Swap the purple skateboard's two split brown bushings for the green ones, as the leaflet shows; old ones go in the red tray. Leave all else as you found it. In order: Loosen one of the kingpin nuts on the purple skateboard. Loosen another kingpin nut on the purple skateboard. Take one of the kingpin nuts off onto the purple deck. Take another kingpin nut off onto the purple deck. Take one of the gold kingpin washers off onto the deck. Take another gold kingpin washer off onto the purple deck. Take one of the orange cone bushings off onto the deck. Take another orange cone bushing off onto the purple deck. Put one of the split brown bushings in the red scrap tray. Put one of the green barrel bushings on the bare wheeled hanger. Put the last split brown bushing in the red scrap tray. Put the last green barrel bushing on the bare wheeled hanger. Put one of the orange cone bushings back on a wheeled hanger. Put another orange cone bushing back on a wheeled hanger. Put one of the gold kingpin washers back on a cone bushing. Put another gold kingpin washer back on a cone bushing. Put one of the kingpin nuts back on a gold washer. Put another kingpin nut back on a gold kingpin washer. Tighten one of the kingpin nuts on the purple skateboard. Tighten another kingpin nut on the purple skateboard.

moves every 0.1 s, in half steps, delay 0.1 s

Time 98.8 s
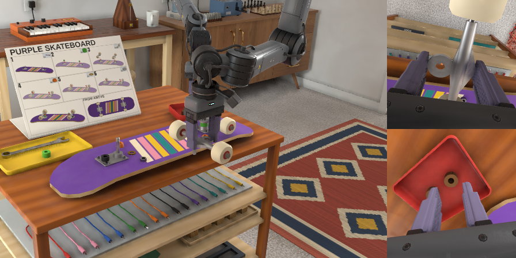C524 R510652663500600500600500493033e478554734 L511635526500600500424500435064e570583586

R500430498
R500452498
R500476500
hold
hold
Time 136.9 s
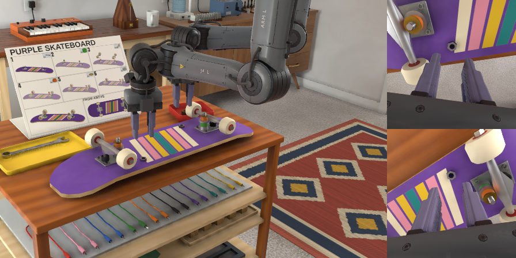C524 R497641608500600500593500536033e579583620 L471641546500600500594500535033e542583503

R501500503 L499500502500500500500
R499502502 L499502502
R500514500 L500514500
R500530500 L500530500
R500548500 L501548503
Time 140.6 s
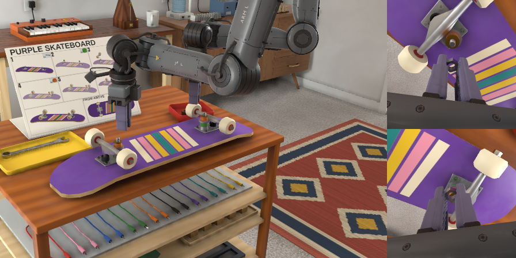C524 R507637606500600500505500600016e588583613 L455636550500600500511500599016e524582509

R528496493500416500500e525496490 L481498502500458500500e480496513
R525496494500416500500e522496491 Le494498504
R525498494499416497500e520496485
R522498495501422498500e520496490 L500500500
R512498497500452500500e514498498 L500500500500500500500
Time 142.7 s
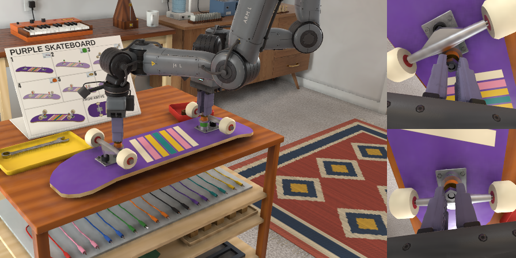C524 R515645604500600500428500569016e593584625 L453645550500600500492500600016e528582523

R500500500500546500500 L500502500500546500500
R500500500500592500500 L500502500500592500500
R500500500500608500500 L500502500500608500500
R500500500500610500500 L500502500500610500500
R500500500500608500500 L500502500500610500500
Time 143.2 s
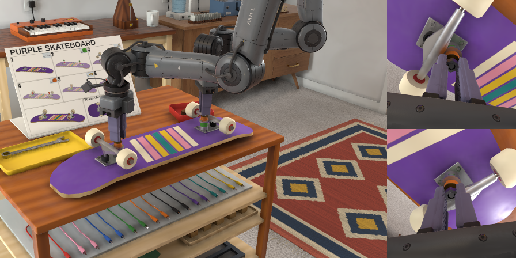C524 R515645604500600500496500600016e597583627 L453645550500600500562500578016e531583518

R500500500500608500500 L500502500500612500500
R500500500500608500500 L500502500500612500500
R500500500500608500500 L500502500500610500500
R500500500500608500500 L500502500500610500500
R500500500500608500500 L499502502500610500500
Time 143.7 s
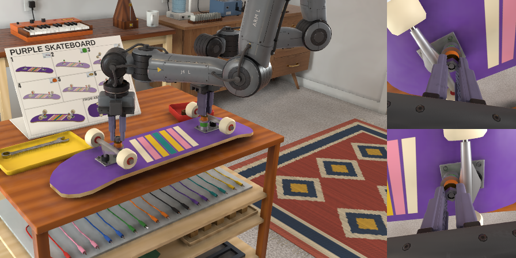C524 R515645604500600500578500562016e600583630 L453645550500600500600500495016e534583516

R500500500500608500500 L500502500500610500500
R500500500500608500500 L500502500500610500500
R500500500500610500500 L500502500500610500500
R500500500500610500500 L500502500500610500500
R500500500500608500500 L500502500500610500500
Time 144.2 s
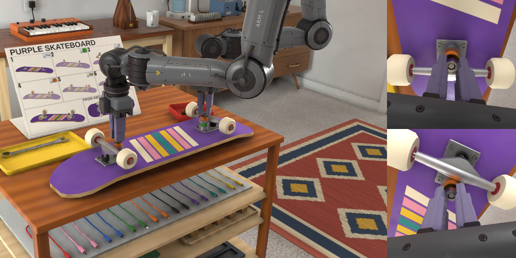C524 R515645604500600500588500453016e601582633 L453645550500600500536500407016e536584514

R500500500500608500500 L500502500500610500500
R500500500500608500500 L500502500500610500500
R500500500500608500500 L500502500500610500500
R500500500500608500500 L500502500500610500500e477496502
R500500500500608500500 L500502500500608500500
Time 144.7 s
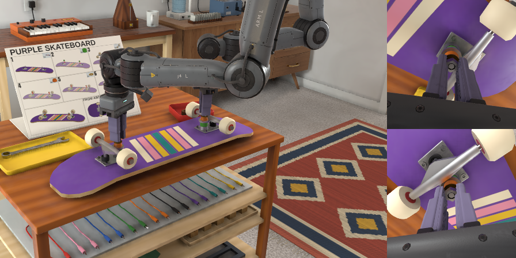C524 R515645604500600500504500400016e598583634 L453645550500600500437500422016e532583515

R500500500500608500500e473504496 L500502500500608500500
R500500500500608500500 L500502500500610500500
R500500500498608499500 L500502500500610500500
R500500500498608499500 L500502500500608500500
R500500500500608500500 L500502500500608500500e478496496
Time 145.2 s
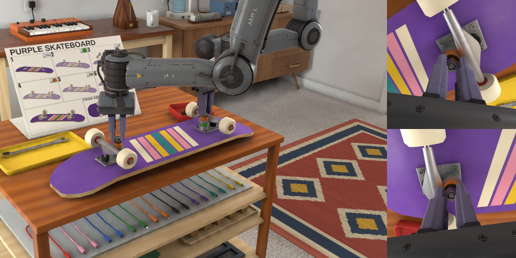C524 R515645604500600500416500446016e591583633 L453645550500600500401500515016e525582515

R500500500500610500500e487502498 L500502500500610500500e493500497
R500500500500610500500e501500498 L500502500499610502500e499500497
R500500500500608500500e501500498 L500502500499608502500e495500496
R500500500500608500500e501500498 L500502500500608500500e496500498
R500500500500602500513e503500499 L500502500500602500513e499500497
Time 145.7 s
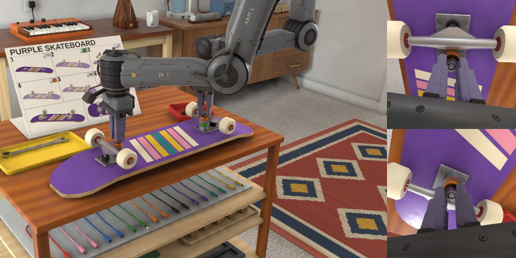C524 R515646604500600500411500546016e590584633 L453646550500600500464500593016e523582514

R500500500500564500500 L500502500500564500500
R500500500500522500500
L500502500500502500500
hold
hold
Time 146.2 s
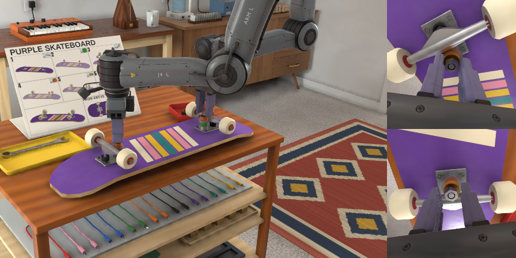C524 R515646604500600500428500569029e590584632 L453646550500600500492500600029e523582514

hold
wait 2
R500500500500454500500 L499498502500454500500
R500500500500406500500 L499498502500408500500
R502500501500392500500 L504502502500392500500
R499500502500392500500 L501500498499390502500
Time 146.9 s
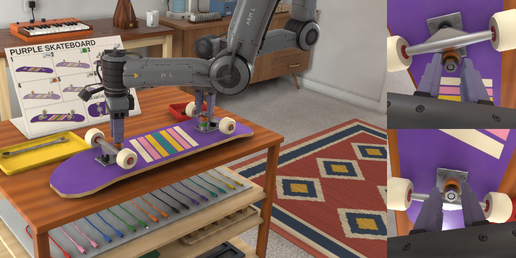C524 R515646604500600500408500540029e592583633 L453646551500600500459500591029e526582515

R500500500500392500500 L499500497499392502500
R500500500499392502500 L500500500500392500500
R500500500499392502500 L501500503500392500500
R500500500500392500500 L499500502500392500500
R500500500500392500500 L500500500500392500500
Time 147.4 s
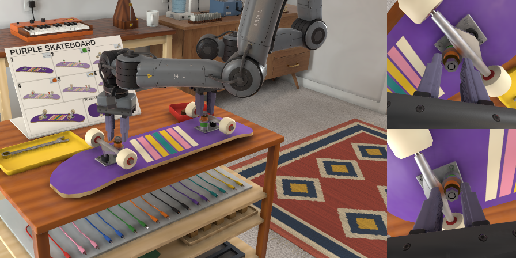C524 R515646604500600500419500441029e598583634 L453646550500600500400500509029e533583515

R500500500500392500500 L500500500499392502500
R500500500500392500500 L501500498499392502500
R500500500500392500500 L499500497500392500500
R500500500498392499500 L500500500500392500500
R498500499500392500500 L499500502500392500500
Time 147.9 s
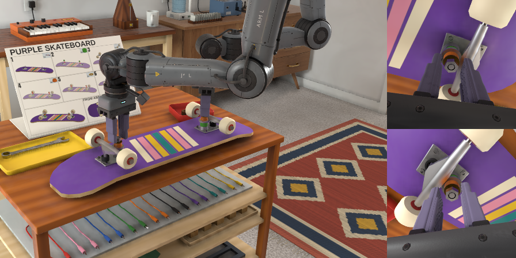C524 R515646604500600500511500401029e601582634 L453646550500600500442500418029e536584515

R498500499500392500500 L500500500500392500500
R499500502501392498500 L500500500500392500500
R502500501500392500500 L500500500500392500500
R500500500500390500500 L500500500498392499500
R500500500500392500500 L499500502498392499500
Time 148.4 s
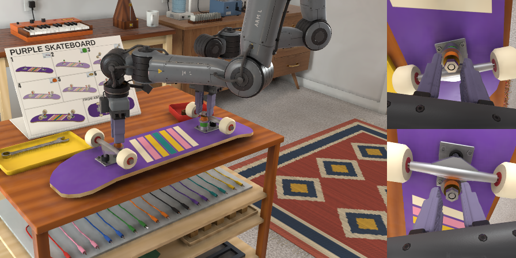C524 R515646604500600500595500469029e600583631 L453646550500600500551500414029e534583516

R498500499500392500500 L498500499500392500500
R500500500500392500500 L500500500500392500500
R500500500500392500500 L502500501500392500500
R500500500501392498500 L497498501500392500500
R500500500501392498500 L498500499498392499500
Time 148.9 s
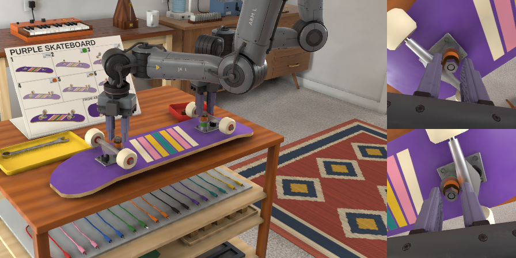C524 R515646604500600500574500567029e595583628 L453646550500600501600500501029e530582521

R499500497498392499500 L500500500498392499500
R500500500500392500500e486500491 L502500501500392500500e490496515
R500500500500392500500e499500497 L500500500500392500500e496498503
R503500499500392500500e503500499 L501502498498392499500e499500497
R500500500500392500500e499500497 L501500498498392499500e499500497
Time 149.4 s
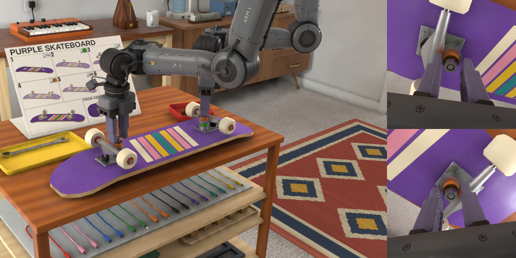C524 R515646604500600500479500598029e592584626 L453646550500600500549500587029e528582524

R499500502500398500471 L500500500500400500471e498498504
R500500500500436500500 L500500500500436500500
R500500500500478500500 L500500500500478500500
L500500500500496500500
hold
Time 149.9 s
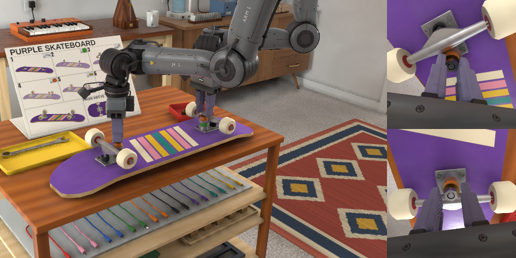C524 R515646604500600500427500569017e590584626 L453646550500600500492500600017e527581525

hold
hold
hold
R500500500500546500500 L500500500500546500500
R500500500500594500500 L500500500500594500500
R500500500500608500500 L500500500500610500500
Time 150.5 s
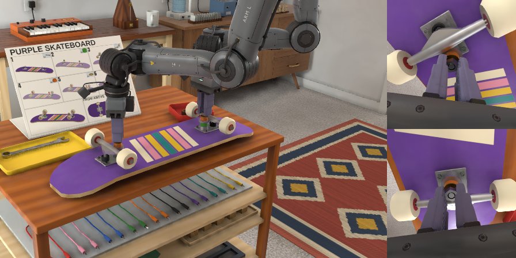C524 R515646604500600500438500579016e591584626 L453646550500600500505500600016e528582524

R500500500500610500500 L500500500500610500500
R500500500500610500500 L500500500500610500500
R500500500500610500500 L500500500500610500500
R500500500500608500500 L500500500500610500500
R500500500500608500500 L500500500500610500500
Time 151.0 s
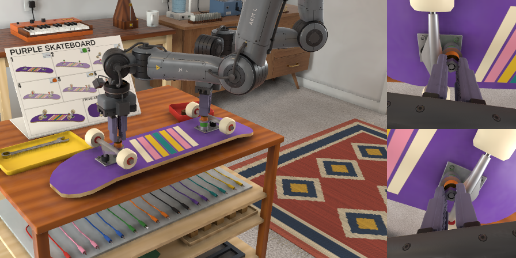C524 R515646604500600500547500588016e598583630 L453646550500600500593500536016e533583517

R500500500500608500500 L500500500500608500500
R500500500500608500500 L500500500500608500500
R500500500500608500500 L500500500500608500500
R500500500500608500500 L500500500500608500500
R500500500500608500500 L500500500500608500500
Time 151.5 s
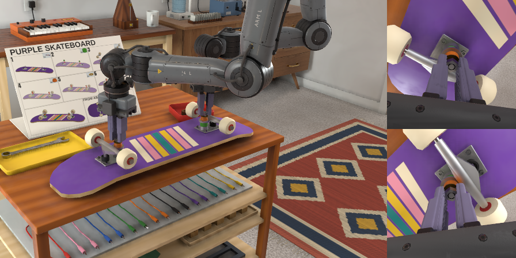C524 R515646604500600500599500514016e600582631 L453646550500600500584500445016e535583515

R500500500500608500500 L500500500500608500500
R500500500500608500500 L500500500500608500500
R500500500500608500500 L500500500500608500500
R500500500500608500500 L500500500500608500500
R500500500500608500500 L500500500500608500500
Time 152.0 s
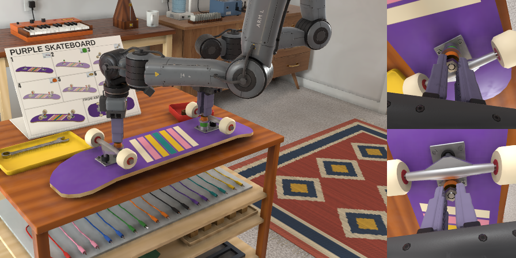C524 R515646604500600500554500416016e600582633 L453646550500600500484500401016e535583515

R500500500500608500500e483502503 L500500500500608500500e479498501
R500500500500610500500 L500500500500610500500
R500500500500610500500 L500500500500610500500
R500500500500608500500 L500500500500608500500
R500500500500608500500 L500500500500608500500
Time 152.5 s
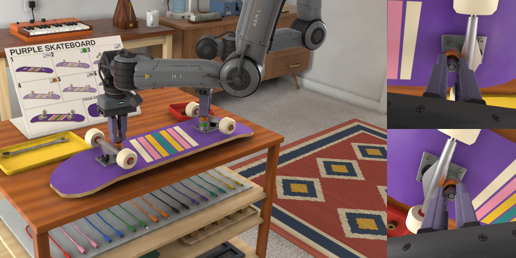C524 R515646604500600500453500411016e595583633 L453646550500600500407500465016e529583515

R500500500500608500500 L500500500500608500500
R500500500500608500500 L500500500500608500500
R500500500500608500500 L500500500500608500500e481498493
R500500500500608500500e487502496 L500500500500608500500e494498495
R500500500500608500500e496500498 L500500500500608500500e498500495
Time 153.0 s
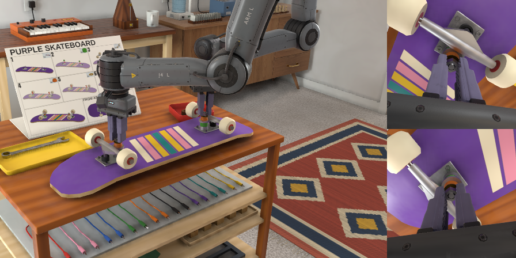C524 R515646604500600500400500496016e590584632 L453646550500600500422500563016e523581514

R500500500500608500500e500500500 L500500500500608500500e499500497
R500500500500602500513e502500501 L500500500500602500513e501502498
R500500500500564500500 L500500500500564500500
R500500500500522500500 L500500500500522500500
hold
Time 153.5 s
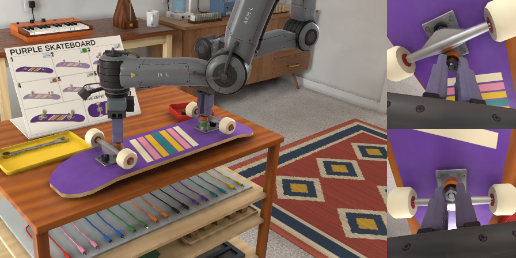C524 R515646604500600500428500569016e590584632 L453646550500600500491500600016e522581514

hold
hold
hold
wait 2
R500500500500454500500 L500500500500454500500
R500500500500406500500 L500500500500408500500
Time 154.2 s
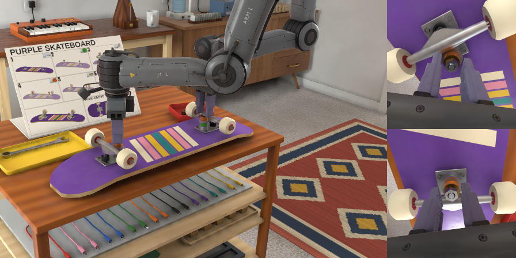C524 R515646604500600500425500566029e591584632 L452646550500600500487500599029e524582514

R501500503500392500500 L504502502502392501500
R500500500500392500500 L502500501499390502500
R498500499500392500500 L498500499499392502500
R500500500499392502500 L499500502500392500500
R502500501499392502500 L500500500500392500500
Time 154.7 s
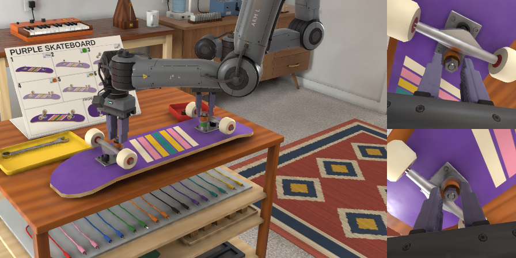C524 R515646604500600500405500468029e597583634 L453646550500600500408500539029e532583515

R500500500500392500500 L500498500500392500500
R498498499500392500500 L500500500500392500500
R500500500500392500500 L500500500499392502500
R502500501500392500500 L500500500499392502500
R500500500498392499500 L500500500500392500500
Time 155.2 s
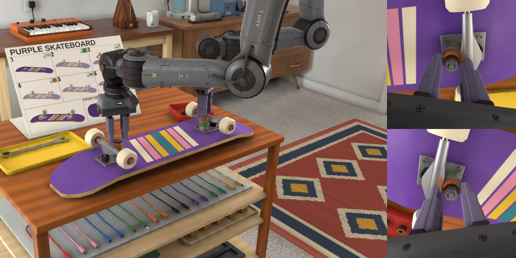C524 R515646604500600500480500402029e600582634 L453646550500600500420500440029e535583514

R498500499500392500500 L500500500500392500500
R498500499500392500500 L500500500500392500500
R500500500500392500500 L500500500500392500500
R501500498500392500500 L499500502500392500500
R500500500500392500500 L500500500500392500500
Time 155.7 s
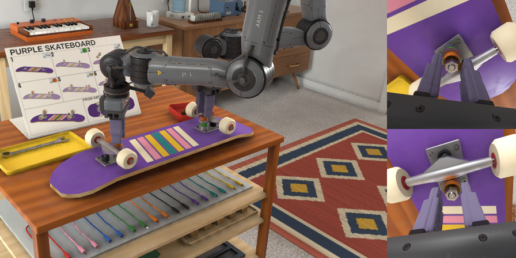C524 R515646604500600500575500433029e600582632 L453646550500600500512500401029e535583515

R499500502500392500500 L500500500500392500500
R500500500500392500500 L500500500498392499500
R500500500500392500500 L498500499498392499500
R500500500500392500500 L498500499500392500500
R500500500500392500500 L500500500500392500500
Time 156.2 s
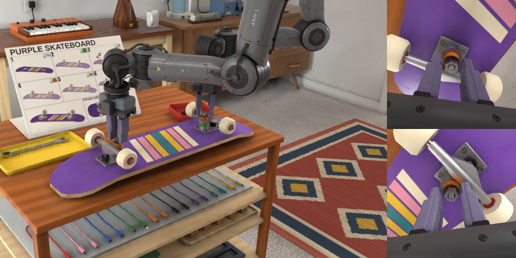C524 R515646604500600500598501521029e598583630 L453646550500600500587500451029e533583518

R500500500501392498500 L500500500500392500500
R500500500501392498500 L500500500500392500500
R498500499500392500500 L500500500498392499500
R500500500500392500500e489502495 L500500500498392499500e485496513
R500500500500392500500e498500495 L499500502500392500500e496500500
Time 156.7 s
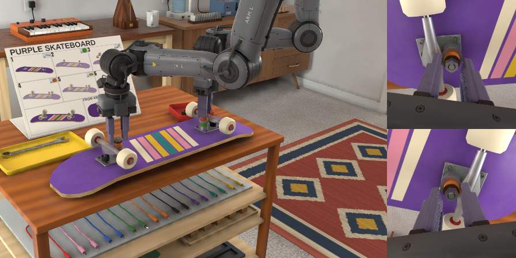C524 R515646604500600500521500598029e592584627 L453646550500600500580500560029e528581525

R504502497498392499500e502500496 L504500497500392500500e499500497
R500500500500390500500e499500497 L501500498500392500500e498500499
R499498502500398500471 L499500502500398500471e496498503
R498500499500436500500 L499500502500436500500
R498500499500478500500 L498500499500478500500
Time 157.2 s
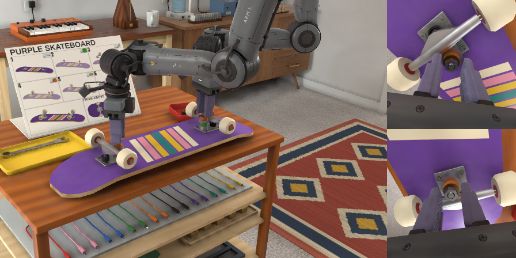C524 R515646604500600500431500572029e590584626 L453646550500600500496500600029e528581526

R502500501
hold
hold
hold
hold
R500500500500546500500 L500500500500546500500
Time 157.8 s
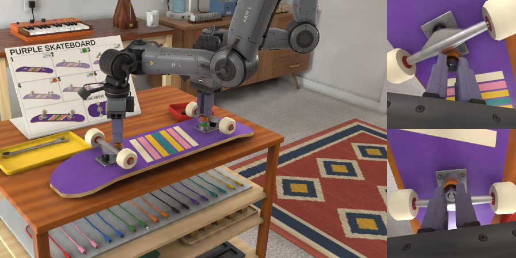C524 R515646604500600500428500569016e590584626 L453646550500600500492500600016e527581526

R500500500500592500500 L500500500500594500500
R500500500500608500500 L500500500500608500500
R500500500500610500500 L500500500500610500500
R500500500500610500500 L500500500500610500500
R500500500500610500500 L500500500500610500500
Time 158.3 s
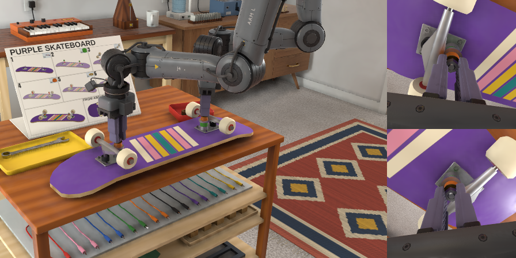C524 R515646604500600500516500599016e596583629 L453646550500600500578500563016e532583519

R500500500500610500500 L500500500500610500500
R500500500500610500500 L500500500500610500500
R500500500500608500500 L500500500500608500500
R500500500500608500500 L500500500500608500500
R500500500500608500500 L500500500500608500500
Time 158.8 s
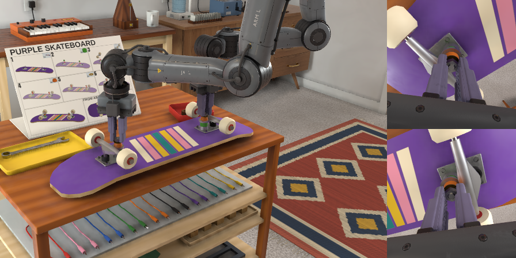C524 R515646604500600500594500535016e600583631 L453646550500600500593500464016e535584516

R500500500500608500500 L500500500500608500500
R498500499500608500500 L500500500500608500500
R498500499500608500500 L500500500500608500500
R498500499500608500500 L500500500500608500500
R498500499500608500500 L500500500500608500500
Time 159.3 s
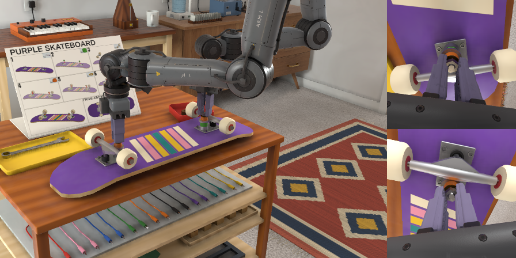C524 R515646604500600500577500436016e600582633 L453646550500600500515500401016e535584514

R498500499499608502500 L500500500500608500500
R498500499499610502500 L499500502500610500500
R498500499500610500500 L499500502500608500500e479496501
R498500499500608500500e479502497 L499500502500608500500
R497500501500608500500 L499500502500610500500
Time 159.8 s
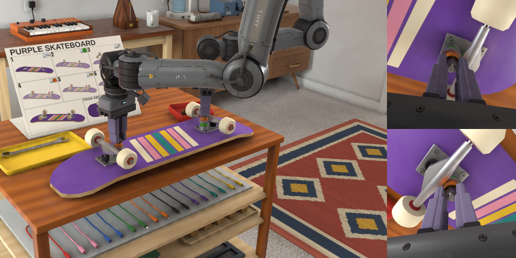C524 R515646604500600500483500401016e598583634 L453646550500600500422500437016e532583514

R497500501500608500500 L499500502500608500500
R497500501499608502500 L499500502500608500500
R497500501499608502500 L499500502500608500500
R497500501500608500500 L500500500500608500500
R499500502500610500500 L500500500500608500500e478496494
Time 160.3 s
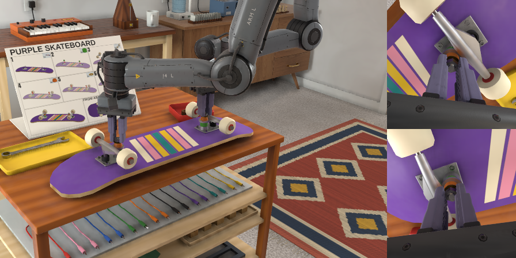C524 R515646604500600500406500465016e592583632 L453646550500600500407500536016e524582513

R499500502500610500500e487502494 L500500500500608500500e493500497
R499500502500608500500e497502496 L500500500500608500500e496500498
R499500502500608500500e501500498 L500500500500610500500e498500499
R499500502502600501513e502500501 L500500500500602500513e503500499
R499500502502562501500 L500500500500562500500
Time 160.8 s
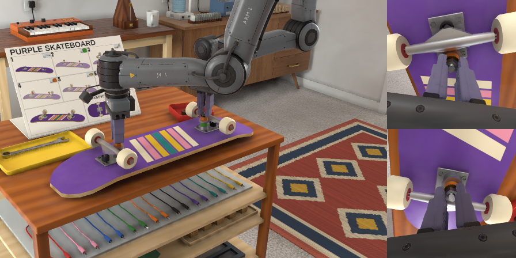C524 R515646604500600500421500561016e590583631 L453646550500600500482500598016e523581513

R500500500500522500500 L500500500500522500500
R500500500500504500500
hold
hold
hold
hold
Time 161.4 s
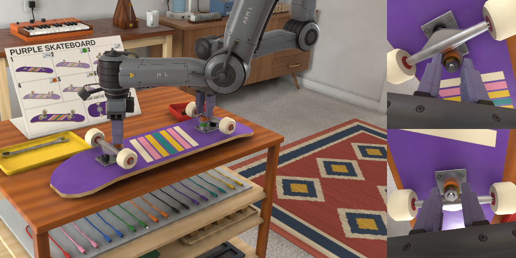C524 R515646604500600500428500569029e590583631 L453646550500600500492500600029e522581513

R500500500500454500500 L500500500500454500500
R500500500500406500500 L500500500500408500500
R502500501500392500500 L504502502500392500500
R501500498500392500500 L501500503499390502500
R498500499500392500500 L500498500499392502500
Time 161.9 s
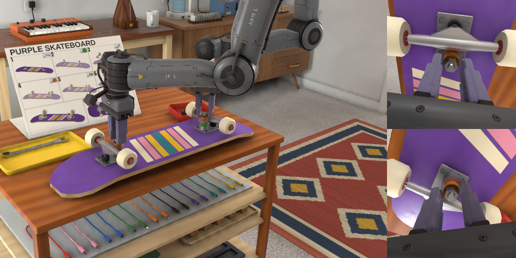C524 R515646604500600500400500510029e593583632 L453647551500600500432500573029e527582514

R500500500500392500500 L499500497500392500500
R502500501498392499500 L501500498500392500500
R500500500498392499500 L500500500500392500500
R500500500500392500500 L499500502500392500500
R500500500500392500500 L499500502499392502500
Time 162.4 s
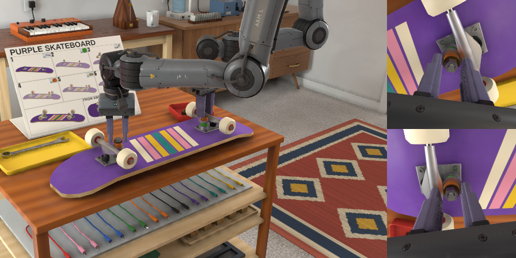C524 R515646604500600501450501413029e599582634 L453647550501600500405501468029e534583515

R500498500498392499500 L500500500499392502500
R501500498498392499500 L501500498500392500500
R501500498500392500500 L500500500500392500500
R499500502500392500500 L499500502500392500500
R499500502500392500500 L500500500500392500500
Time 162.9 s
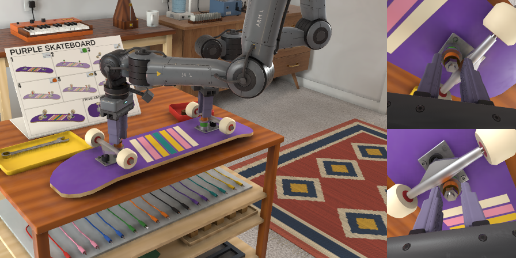C524 R515646604500600501550500413029e600582633 L453646550500600500480500402029e536583515

R501500498500390500500 L500500500500392500500
R500500500500392500500 L500500500498392499500
R497500501498392499500 L500500500498392499500
R498500499498392499500 L498500499500392500500
R501500498500392500500 L498500499500392500500
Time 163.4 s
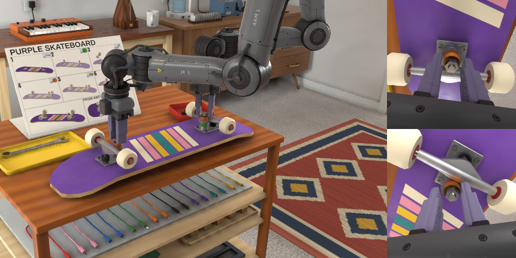C524 R515646604500600500599500490029e599582631 L453646550500600500568500426029e534583516

R500500500500392500500 L500500500500392500500
R499500502500392500500 L500500500500392500500
R500500500500392500500 L500500500500392500500
R500500500500392500500 L499500502498392499500
R500500500500392500500 L500500500498392499500
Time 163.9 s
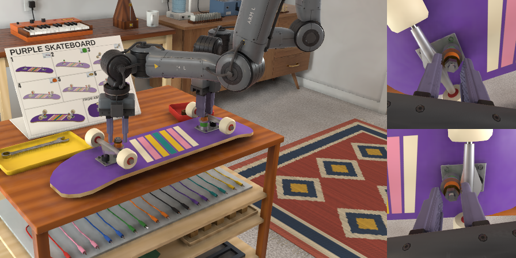C524 R515646604500600500550500587029e593583629 L453647550500600500595500532029e529582524

R498500499500392500500e490502488 L500500500498392499500e489498513
R500500500501392498500e499502488 L500500500500392500500e496502498
R504502497501392498500e501500494 L502500496498392499500e500500496
R500500500500390500500e498500499 L500500500500392500500e499500497
R499500502500398500471e495500497 L499500502500398500471e497498505
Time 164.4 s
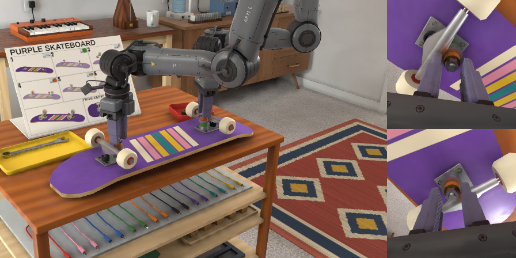C524 R515646604500600500450500587029e591584628 L452646550500600500520500598029e528581525

R500500500500436500500 L502500501500436500500
L500500500500478500500
hold
R501500498500500500500
hold
